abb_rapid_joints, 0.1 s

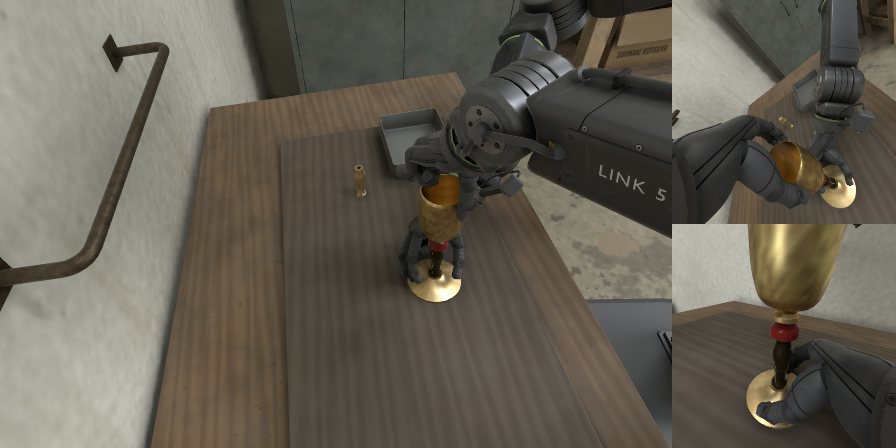R joints 67 27 -98 89 -153 26 -82, 550 48 769, -3 59 -81, 98 18 9, 49, tips 20 9 105, 20 68 105, 9 73 105, -8 34 51, -18 33 47. L joints 102 35 -107 93 106 -44 -11, 549 49 935, 0 2 -100, -43 90 1, 61, tips 13 -3 105, 20 -76 105, 5 -76 105, -9 -34 55, -18 -32 50. Torso joints 651. Camera 625 434 1316, 11 -66 -74, -99 -5 -10
T_ROB_R: MoveAbsJ [67.0,27.1,-98.1,89.3,-153.4,26.0,-81.8], vmax, fine, tool0;
T_ROB_R: g_MoveTo 48.9;
T_ROB_R: Set_thumb [19.7,8.7,104.6];
T_ROB_R: Set_index [19.8,67.8,105.3];
T_ROB_R: Set_middle [8.6,72.7,104.6];
T_ROB_R: Set_ring [-8.3,34.3,51.3];
T_ROB_R: Set_little [-18.3,33.2,46.6];
T_ROB_L: MoveAbsJ [102.4,34.6,-106.9,93.4,105.8,-44.0,-11.4], vmax, fine, tool0;
T_ROB_L: g_MoveTo 61.0;
T_ROB_L: Set_thumb [12.7,-2.5,104.7];
T_ROB_L: Set_index [19.8,-76.1,105.2];
T_ROB_L: Set_middle [5.5,-76.0,105.0];
T_ROB_L: Set_ring [-8.6,-33.9,55.3];
T_ROB_L: Set_little [-18.1,-32.3,49.8];
Set_torso [651.1];

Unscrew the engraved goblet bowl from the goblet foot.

T_ROB_R: MoveAbsJ [66.6,26.5,-98.8,88.0,-153.0,25.6,-82.0], vmax, fine, tool0;
T_ROB_R: g_MoveTo 33.4;
T_ROB_R: Set_thumb [13.7,19.7,103.6];
T_ROB_R: Set_index [19.8,64.8,105.4];
T_ROB_R: Set_middle [5.7,64.7,104.6];
T_ROB_R: Set_ring [-8.3,35.3,50.3];
T_ROB_R: Set_little [-17.3,34.2,45.6];
T_ROB_L: MoveAbsJ [92.1,29.2,-93.5,75.6,123.1,-66.3,-58.3], vmax, fine, tool0;
T_ROB_L: g_MoveTo 51.6;
T_ROB_L: Set_thumb [12.7,-11.5,104.7];
T_ROB_L: Set_index [19.8,-71.1,105.2];
T_ROB_L: Set_middle [5.5,-71.0,105.0];
T_ROB_L: Set_ring [-8.6,-33.9,54.3];
T_ROB_L: Set_little [-18.1,-33.3,48.8];
